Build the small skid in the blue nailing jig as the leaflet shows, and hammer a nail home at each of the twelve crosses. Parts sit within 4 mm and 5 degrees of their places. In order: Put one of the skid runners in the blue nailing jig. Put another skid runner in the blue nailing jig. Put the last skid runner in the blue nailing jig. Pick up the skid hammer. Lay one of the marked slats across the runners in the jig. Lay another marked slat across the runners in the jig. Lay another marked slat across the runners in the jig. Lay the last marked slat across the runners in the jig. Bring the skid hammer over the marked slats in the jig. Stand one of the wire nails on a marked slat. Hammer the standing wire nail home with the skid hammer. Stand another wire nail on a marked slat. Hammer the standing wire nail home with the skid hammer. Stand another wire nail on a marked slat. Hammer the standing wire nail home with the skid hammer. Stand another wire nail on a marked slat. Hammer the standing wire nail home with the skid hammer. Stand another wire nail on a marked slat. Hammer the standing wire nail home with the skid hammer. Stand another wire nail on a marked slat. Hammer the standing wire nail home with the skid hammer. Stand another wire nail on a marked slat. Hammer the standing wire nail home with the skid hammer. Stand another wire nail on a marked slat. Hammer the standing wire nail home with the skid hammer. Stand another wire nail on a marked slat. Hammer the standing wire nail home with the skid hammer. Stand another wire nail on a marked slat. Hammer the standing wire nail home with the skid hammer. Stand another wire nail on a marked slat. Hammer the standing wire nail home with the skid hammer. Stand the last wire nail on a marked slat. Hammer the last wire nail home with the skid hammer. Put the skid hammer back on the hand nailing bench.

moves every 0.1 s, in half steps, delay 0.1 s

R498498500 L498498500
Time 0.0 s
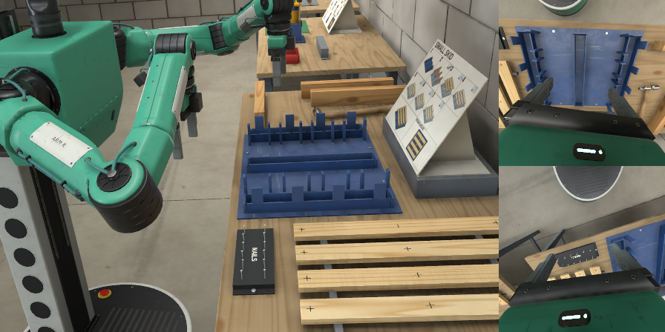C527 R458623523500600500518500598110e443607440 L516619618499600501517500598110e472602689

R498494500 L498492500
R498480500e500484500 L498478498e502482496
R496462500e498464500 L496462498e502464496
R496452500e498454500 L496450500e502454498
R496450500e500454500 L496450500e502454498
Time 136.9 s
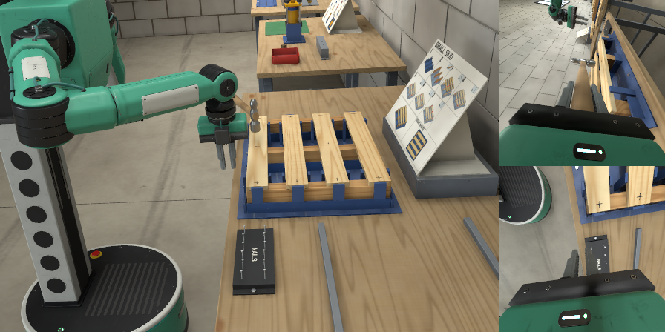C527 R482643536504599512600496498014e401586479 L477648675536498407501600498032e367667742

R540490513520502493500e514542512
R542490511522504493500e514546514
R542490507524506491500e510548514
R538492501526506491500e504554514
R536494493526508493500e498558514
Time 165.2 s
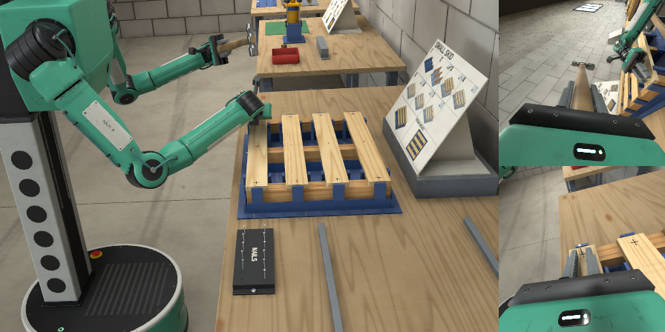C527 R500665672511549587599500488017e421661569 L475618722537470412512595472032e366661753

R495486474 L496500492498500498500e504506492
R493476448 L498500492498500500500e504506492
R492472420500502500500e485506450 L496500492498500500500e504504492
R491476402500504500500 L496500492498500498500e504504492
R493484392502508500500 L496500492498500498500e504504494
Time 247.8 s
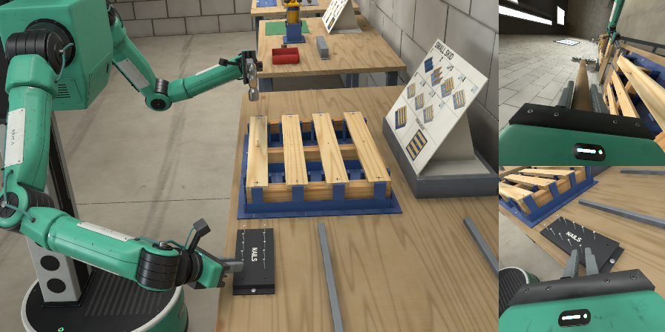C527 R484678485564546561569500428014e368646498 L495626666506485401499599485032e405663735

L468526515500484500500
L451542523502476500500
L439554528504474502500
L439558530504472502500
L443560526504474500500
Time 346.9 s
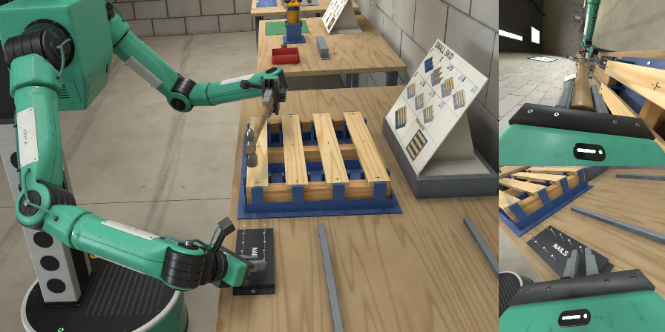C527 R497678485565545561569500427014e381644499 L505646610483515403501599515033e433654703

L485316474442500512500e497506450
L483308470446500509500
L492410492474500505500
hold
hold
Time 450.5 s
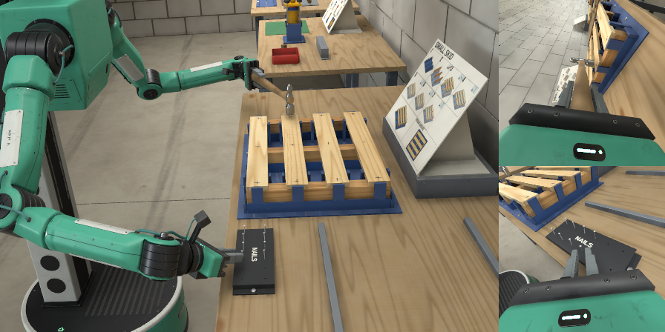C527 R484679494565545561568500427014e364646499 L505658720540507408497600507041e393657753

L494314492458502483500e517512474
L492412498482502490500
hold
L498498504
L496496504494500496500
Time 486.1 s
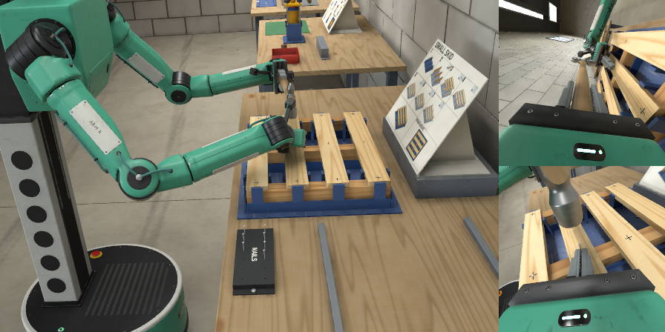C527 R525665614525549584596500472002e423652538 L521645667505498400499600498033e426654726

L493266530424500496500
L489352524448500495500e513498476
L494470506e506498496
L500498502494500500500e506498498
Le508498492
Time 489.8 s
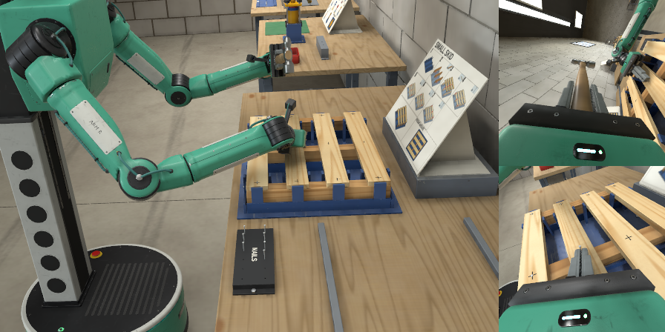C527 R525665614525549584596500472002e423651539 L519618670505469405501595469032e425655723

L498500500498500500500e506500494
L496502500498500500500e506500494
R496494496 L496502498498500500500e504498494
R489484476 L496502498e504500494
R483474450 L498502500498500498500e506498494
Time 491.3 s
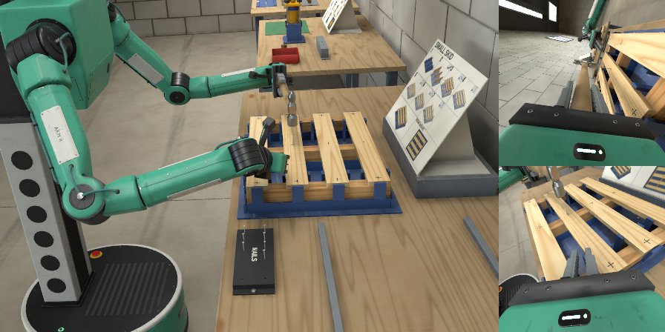C527 R513659564540548578589500454014e398649509 L520635668506486401499599486032e424655726

R475500395500516500500e453490469 L500560496514500504500e502498502
R477498403500514500500 L495318520442500496500e509504474
R482498438500508500500 L488318518448500495500e509504476
L490416510476500497500e510500484
Le506500492
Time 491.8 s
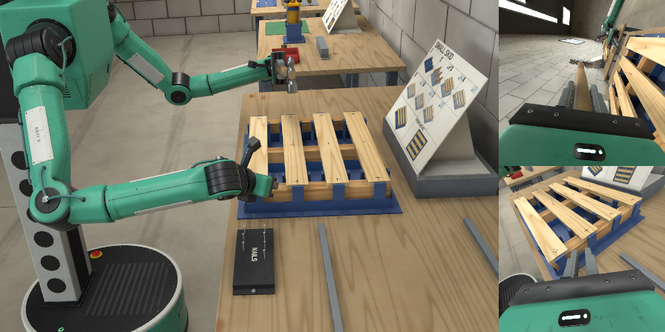C527 R506659538550547573583500444014e386645501 L520625669506478403501597478032e425655725

hold
hold
hold
L494492502
R496496502
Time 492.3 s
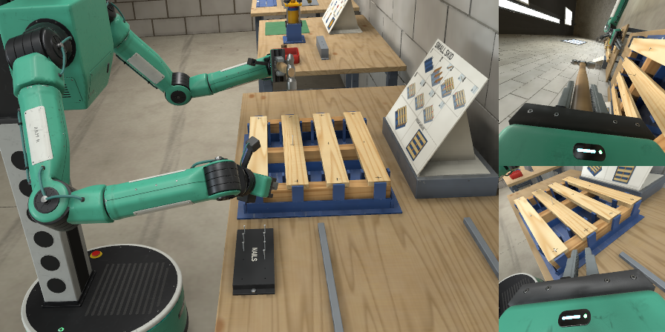C527 R506659538550547573583500444014e386645501 L520625669506478403500598478032e425655725

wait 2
R498498502
hold
R491498478500504500500 L494490502492500498500e504502490
R482500434500510498500 L486484504492500496500e498506492
R473506401502514498500 L490566492518500498500e492504508
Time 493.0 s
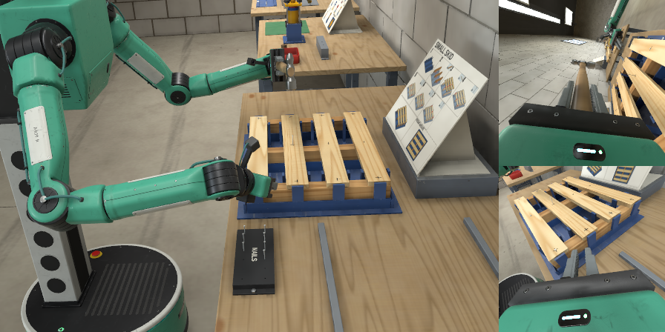C527 R506659537550547572582500443014e385645501 L519624669506477403500597477032e425655725

R471512393502514500500 L503720476566500502500e497492524
R475522397500514500500 L508674486550500505500e500494514
R481530398500514500500 L496410512466500499500e504504482
R479540403500514500500 L492384510468500499500e504502490
R478544409500514500500 L502586496530500497500e508490510
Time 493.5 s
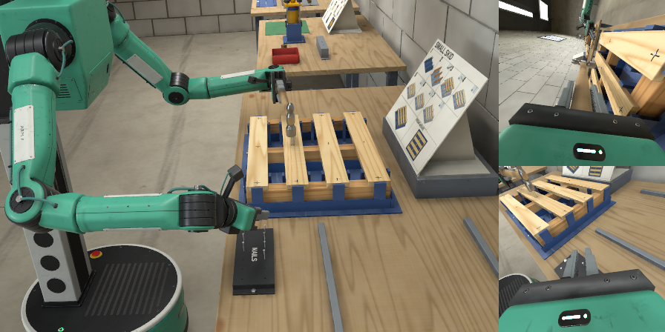C527 R500664509560546566574500433014e376643496 L519642667506494400499600494035e423656727

R482550432500510500500 L504646492e502496506
R493554464500506500500 L498410512470500499500e506502484
R498540486 L490296518438500498500e507506472
R498516496 L488362516466500497500e510502482
L492464508
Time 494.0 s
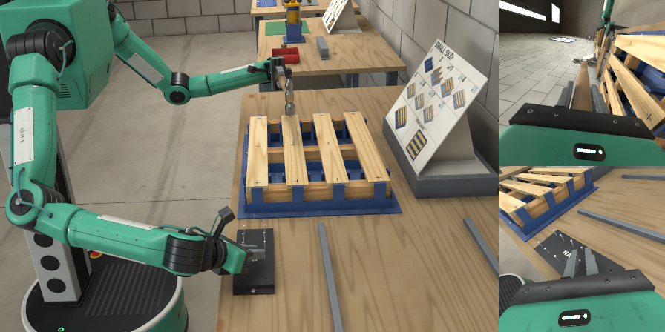C527 R497678493565545561569501427014e375645498 L519629668506484401501599484032e424655726

L498496502
hold
L496494500492500498500
L496494502490500498500
hold
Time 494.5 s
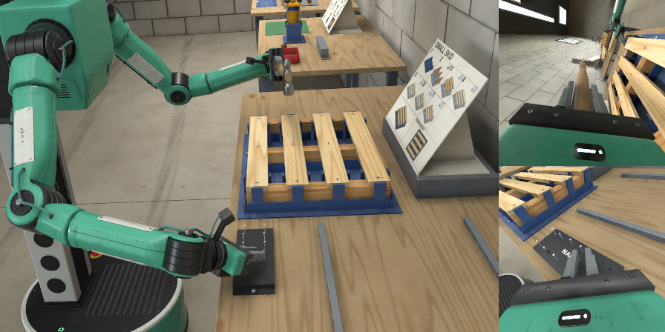C527 R496678493565546561568500427014e376645498 L518625669506482402502598482032e424655726

L498496502492500500500
hold
hold
hold
L498496504
hold
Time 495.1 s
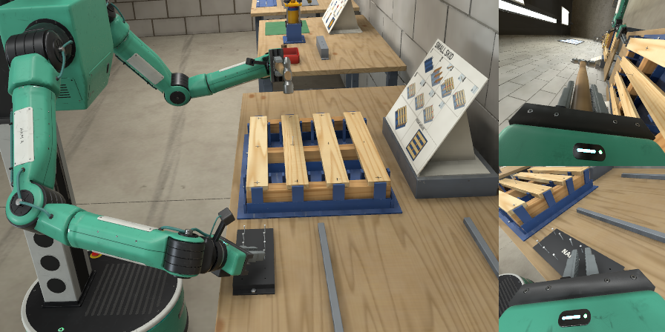C527 R496678493565546561568500427014e376645498 L518625669506481402501598481032e424655725

hold
L498494502
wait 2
L502494496
L504520490506500500500
L510650484548500503500
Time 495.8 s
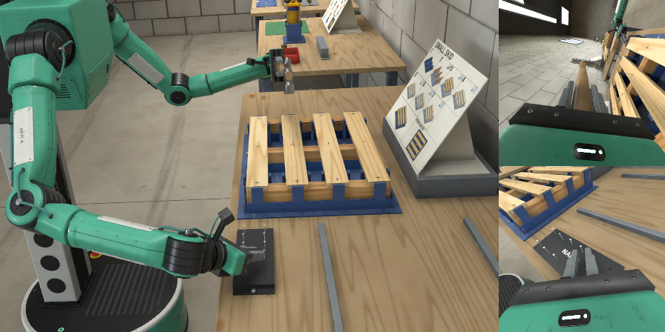C527 R496678493565546561568500427014e376645498 L519626668506482402501598482032e425655725

L508740490574500504500
L498550502512500502500
L490344508454500499500e506500490
R498498500 L498464500508500500500e508488518
L502658494564500502500e507484526
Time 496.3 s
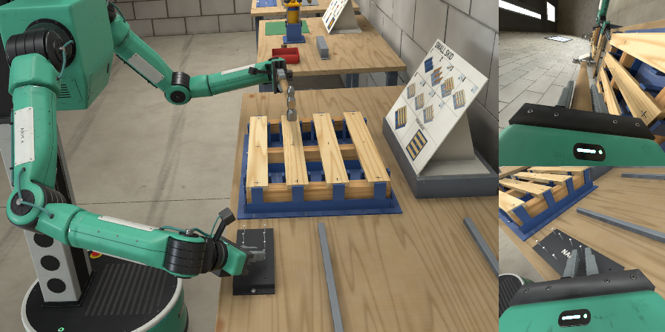C527 R497678493565546561568500427014e376645498 L520634667506492400501600492034e425655726

L498552504518500504500e500498506
L492344512456500499500e506502482
L496470500500500500500e504494504
L502658492556500500500
L498554502516500504500
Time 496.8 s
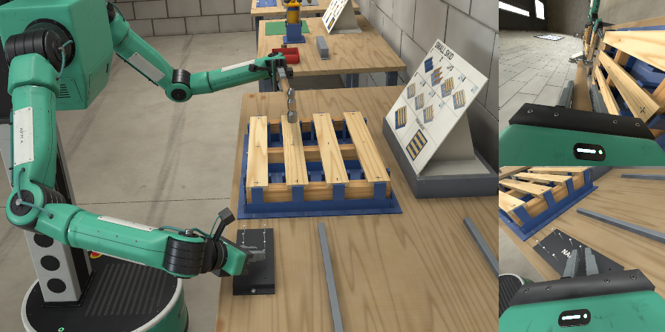C527 R496678493565545561568500427014e376645498 L520646665506509401500600509033e426653728

L492320514448500499500
L488314512452502497500
L490414508478502497500
hold
hold
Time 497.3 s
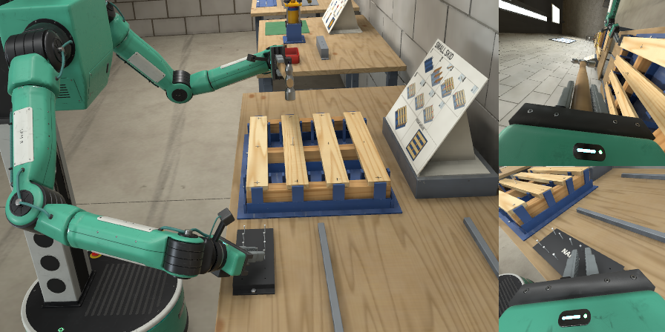C527 R496678493565545561568500427014e376645498 L520625667505489401500599489032e427653726

L498498502494500498500
hold
L494494504490500500500
L492494508486500502500
L498578502514500504500
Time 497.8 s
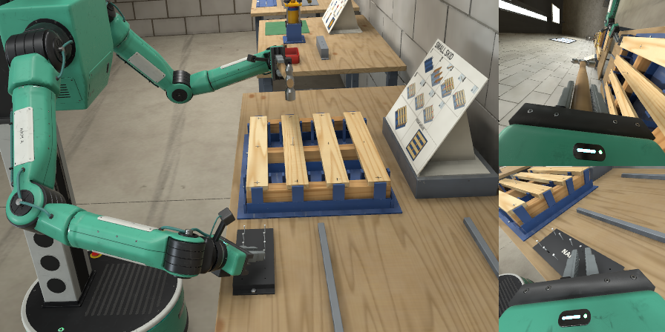C527 R496678493565546561568500427014e376645498 L519625668505488401500599488032e426653726

L508728490564498504500e495492532
L504672496550498503500e499492528
L494402510468500499500e504502490
L494372506474500499500e510494498
L500588494540500501500e508486518
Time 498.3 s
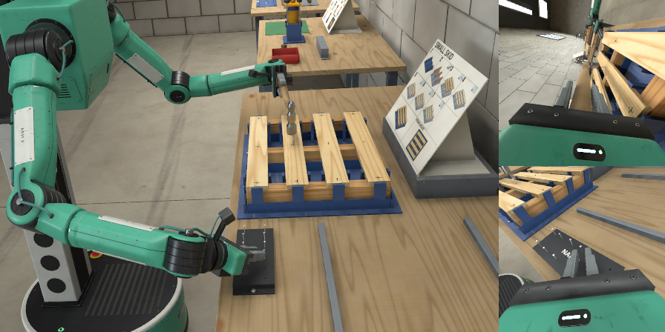C527 R497678493565546561568500427014e376645498 L520637667506496400499600496033e424654728

L500640496e502492516
L496406512474500499500e508500490
L494374508468500499500e508498492
L502590496538500501500e508488514
L502638494544500503500e502494512
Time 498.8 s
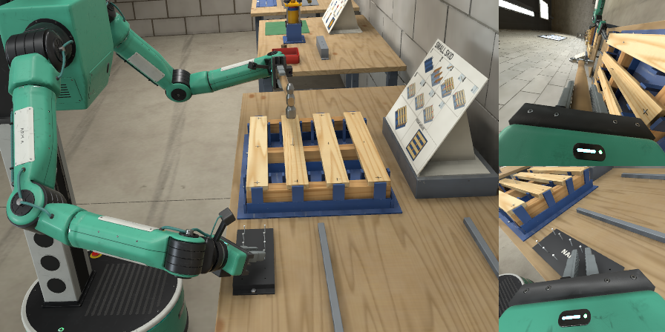C527 R497678493565545561568500427014e376645498 L520639667506503400499600503032e425653729

L496404510470500499500e506502490
L490290514440500498500e509502480
L488354514462502497500e512496486
Le506498490
hold
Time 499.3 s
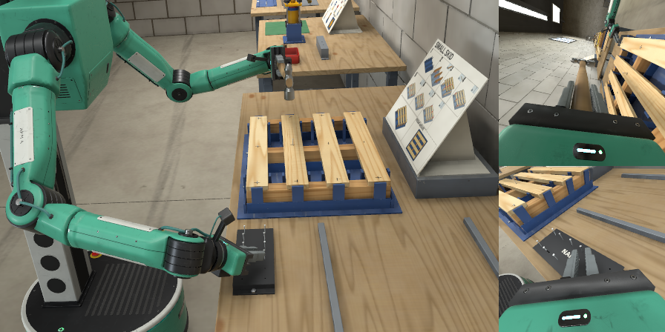C527 R496678493565545561568500427014e376645498 L519625668505489401499599489032e426653728

hold
hold
L496490500
L496490500
hold
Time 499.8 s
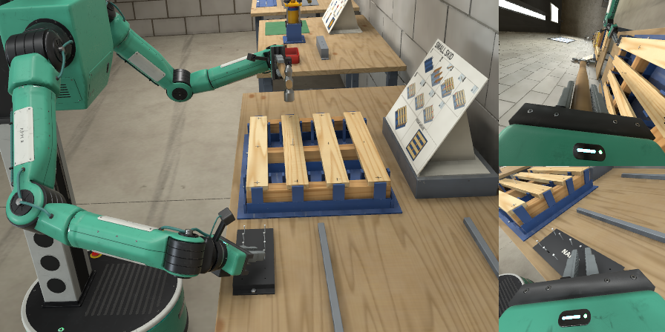C527 R496678493565546561568500427014e376645498 L519625668505490401499600490032e426653728

hold
L498494500
L500520496500498500500
L506650488542498501500
L508742486572500502500
L500554500514500502500
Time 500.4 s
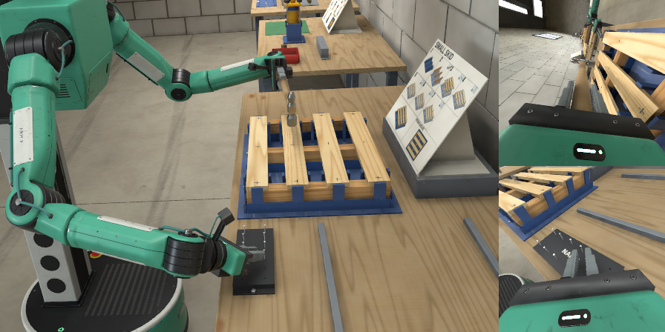C527 R496678493565545561568500427014e376644498 L520646665506512401498599512033e426653729

L490344512456500501500
L496464502502500500500
L502656494556500500500
L498552504514500504500e500496514
L492344514460500499500e508496496
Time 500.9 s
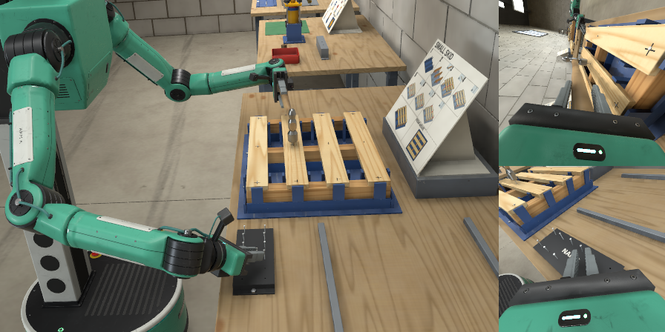C527 R496678493565545561568500427014e376645498 L521653665506517402498599517043e426653729

L496468502504500500500e506492508
L500656490556500500500
L496552500514500504500
L492346516454502499500
L496472504500500500500
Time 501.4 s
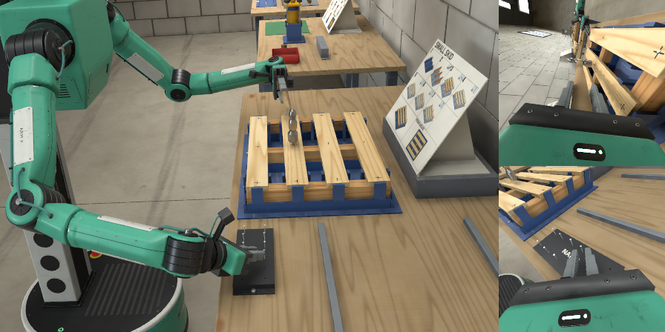C527 R497678493565546561568500427014e376645498 L520643666506508401498600508034e426653729

L502658490556500500500
L498552500516500504500e500498508
L492322518446500499500e508500488
L488318518450502497500
L490414510476502497500
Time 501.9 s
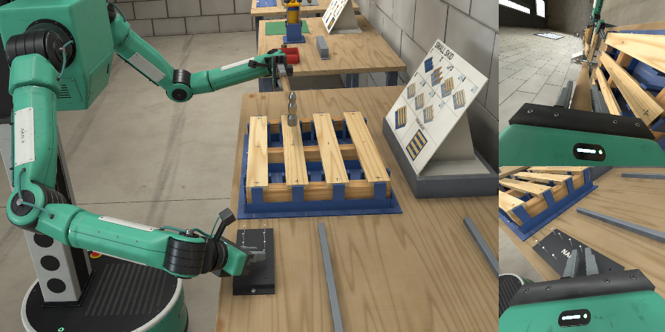C527 R497678493565546561568501427014e376645498 L520629666506496400498600496032e426653729

hold
hold
hold
L496494502494500498500
L494494502490500498500
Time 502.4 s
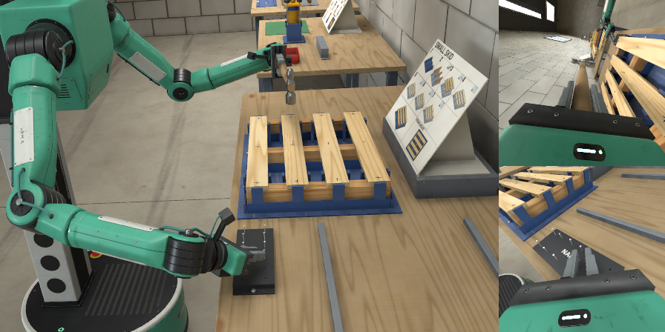C527 R497678493565546561568500427014e376645498 L520625667505494400498600494032e427652728

L490494500
L496580494520498499500
L506728488568498502500
L504672496548500505500
L494404508466500499500
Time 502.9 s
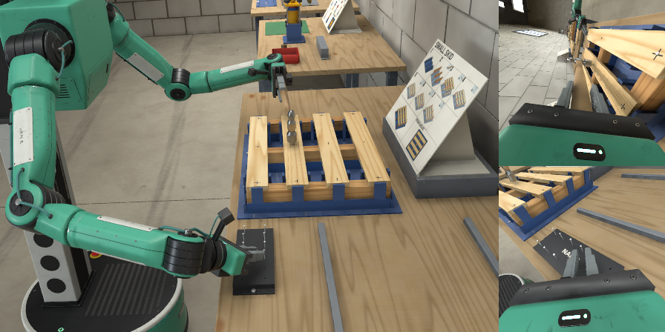C527 R496678493565546561568500427014e376645498 L520652665506520402498598520042e425653730

L492372506464500499500
L500590498536500501500e509484522
L502636498546500503500e503488522
L496404512472500499500e506500492
L494374508470500501500e508500492
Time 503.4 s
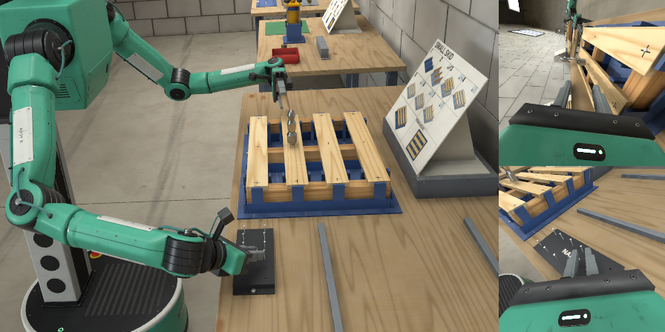C527 R496678493565546561568500427014e376645498 L520650665506516401498599516036e425652731

L500588498538500501500e506488514
L500636496544500503500
L494406510468500499500
L488292514440502498500
L488358514464502497500
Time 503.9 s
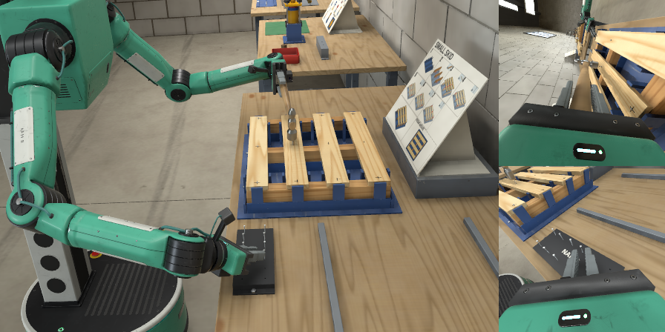C527 R497678493565546561568500427014e376645498 L520636666506503400498600503035e425653729

L492456506
hold
hold
L498494500492500498500
L496492500490500498500
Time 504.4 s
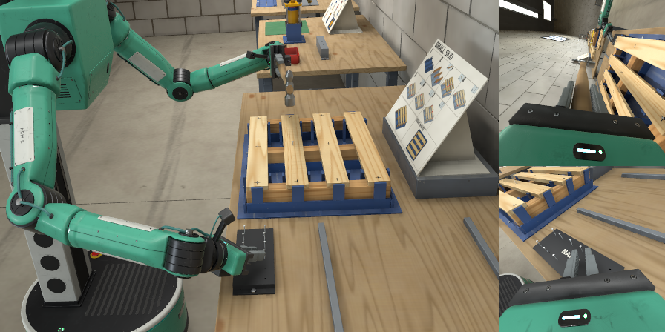C527 R497678493565546561568500427014e376645498 L519625667505497400499600497032e427652729

L496494500490500500500
L498520498500500500500
L504652488542498501500
L508742488570498504500
L500554500512500502500e502496510
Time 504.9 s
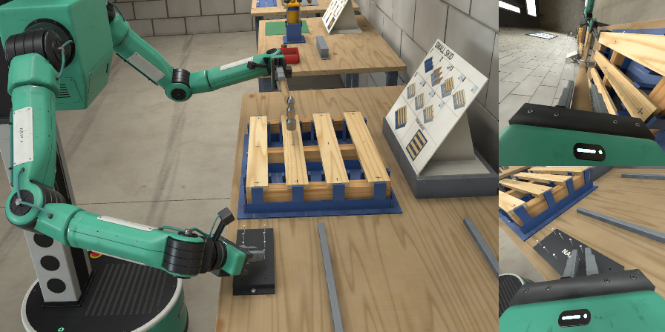C527 R496678493565546561568500427014e376644498 L519647664506516401498599516033e426653729

L490348510458500499500e508496498
L496464502504500500500e510488512
L502656494558500502500e508486518
L498552504516500504500e502498504
L492346516452500499500e506504484
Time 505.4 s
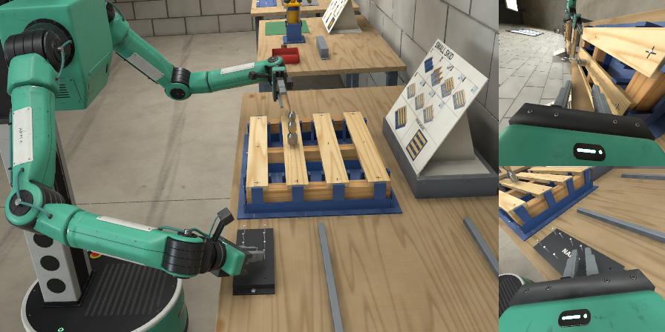C527 R496678493565545561568500427014e376645498 L520653664505522403498598522044e426652731

L496468504502500500500e506496502
L502658492560500502500e506488514
L496552502516500504500e500498504
L490348514454502499500e504502486
L496470504500500500500e506494504
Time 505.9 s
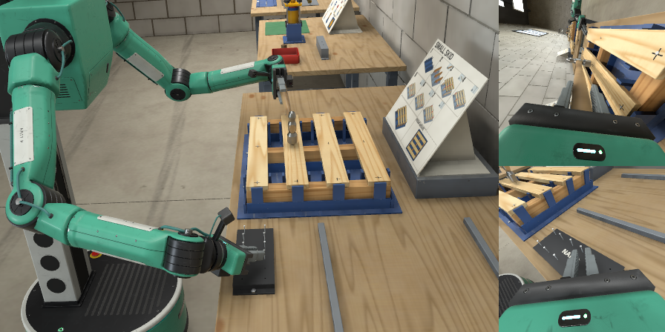C527 R497678493565546561568500427014e376645498 L520643665506512401498599512034e425653730

L504658492556500500500e506490514
L498550502514500502500e500500504
L490322516446500497500e506504482
L488312516450502497500e510498484
L490410510476502497500
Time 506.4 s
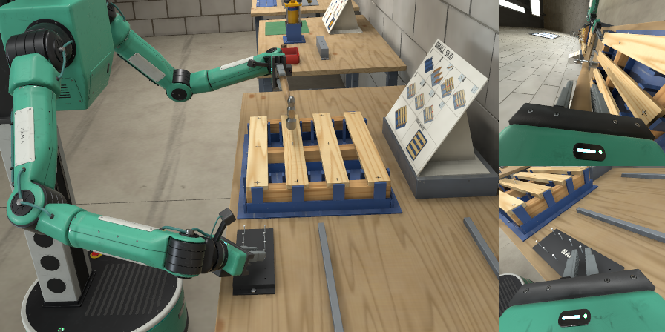C527 R497678493565546561568501427014e376645498 L520629666506500400499600500032e426653729

hold
hold
L498496502492500500500
hold
L496494500490500498500
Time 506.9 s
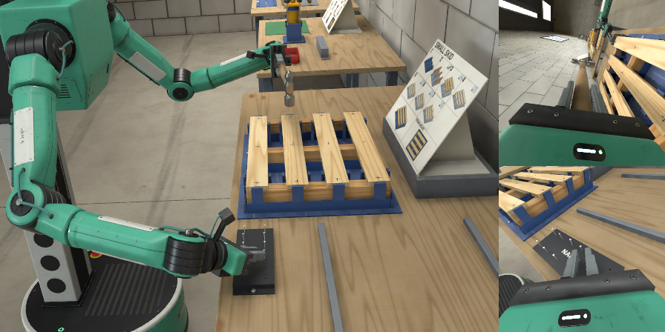C527 R497678493565546561568500427014e376645498 L519625666505497400499600497032e427652729

L496494500
L500580492518498502500
L510730484566498504500
L506672492548500503500
L492404510466500499500
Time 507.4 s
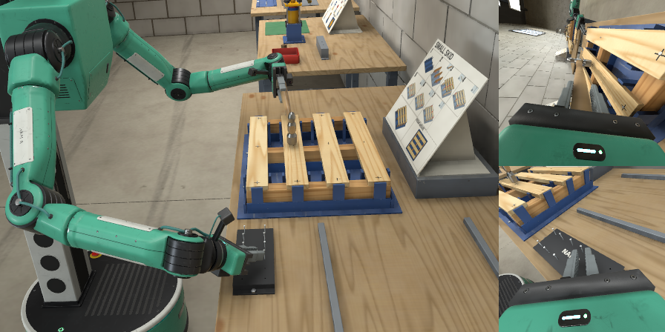C527 R496677493565546561568500427014e376645498 L520652664506522403498598522042e426652730

L490374510466500499500
L500590496536500501500e509484522
L502636494542500503500e505488520
L494404512468500499500e508500492
L492374512466500499500e506500492
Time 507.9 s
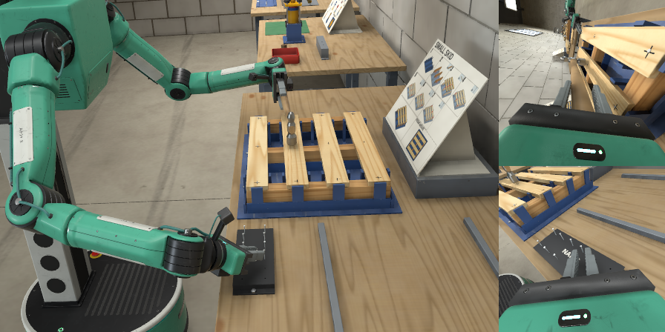C527 R496678493565546561568500427014e376645498 L520649664506517402498599516035e426652730

L500592498538500501500e508488512
L502638496542500503500e502494510
L494406510468500499500e506502490
L492376510466500499500e506500492
L500592498538500501500e508488512
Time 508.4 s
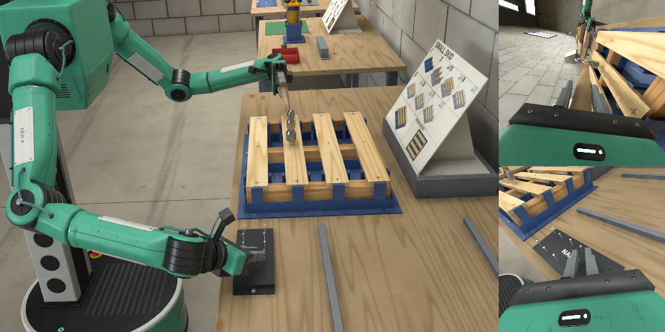C527 R497678493565546561568500427014e376645498 L520637664506505400498600505033e426653729

L502638494544500503500e504494510
L494406512470500499500e506502492
L488294518438500498500e509504480
L488360516462502497500e512496486
L492458506486500498500e506500490
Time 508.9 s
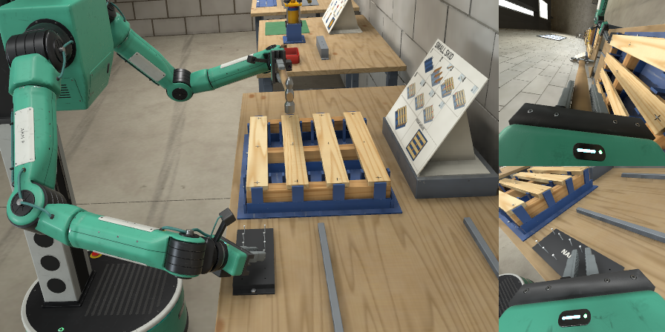C527 R497678493565546561568500427014e376645498 L519626665506496400499600496032e426652729

Le504500494
hold
L500494504494500498500
L502494506
L506578498520500497500
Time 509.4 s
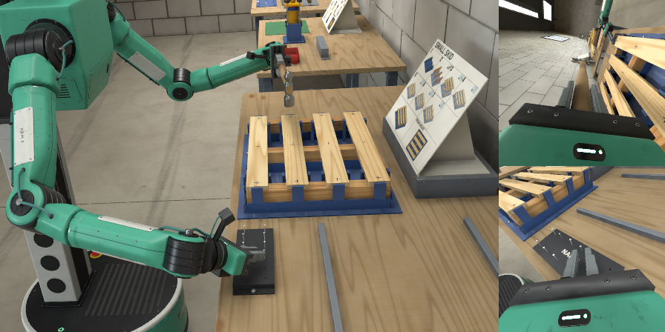C527 R497678493565546561568500427014e376645498 L519625666506496400499600496032e427652729

L512726484568500500500
L504670492548500503500
L492404512464500499500
L492374512464500499500
L500590498536500501500
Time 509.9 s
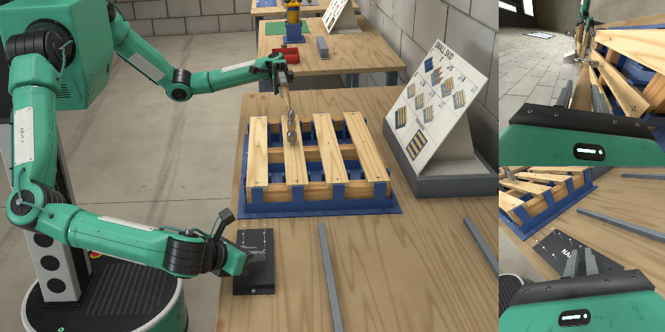C527 R497678493565546561568500427014e376645498 L521637665506506400500600506033e426653729

L500636496542500503500
L494404512468500499500
L494374514466500499500
L500590498536500501500
L500636496542500503500
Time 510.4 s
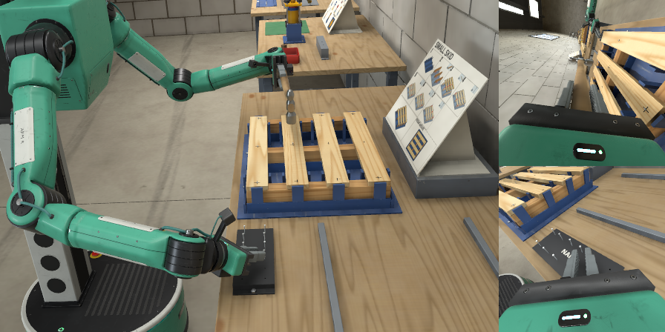C527 R497678493565545561568500427014e376645498 L521639665506511401500599511032e427652729

L494404512470500499500e504496502
L491290520440500498500e510494496
L488358518464500497500e512494494
L492458508486500498500e506500492
L498496504496500500500e504500494
